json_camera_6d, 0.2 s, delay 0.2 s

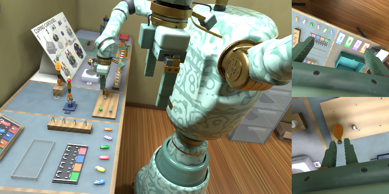R -209 -55 1000, -16 84 53, 1 53 -85, 18. L 19 -26 418, -16 83 53, 18 55 -81, 110. Base. Camera 578, 16 -83 -53
{"right": {"position": [-0.209, -0.055, 1.000], "rotation": [0.987, 0.129, 0.094, 0.011, 0.534, -0.845], "gripper": 0.018}, "left": {"position": [0.019, -0.026, 0.418], "rotation": [0.970, 0.036, 0.239, 0.180, 0.552, -0.814], "gripper": 0.110}, "base": [0.000, 0.000, 0.000]}

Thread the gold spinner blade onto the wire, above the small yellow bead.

{"right": {"position": [-0.210, -0.051, 1.002], "rotation": [0.987, 0.130, 0.096, 0.012, 0.533, -0.846], "gripper": 0.018}, "left": {"position": [0.019, -0.026, 0.418], "rotation": [0.970, 0.036, 0.239, 0.180, 0.552, -0.814], "gripper": 0.110}, "base": [0.000, 0.000, 0.000]}
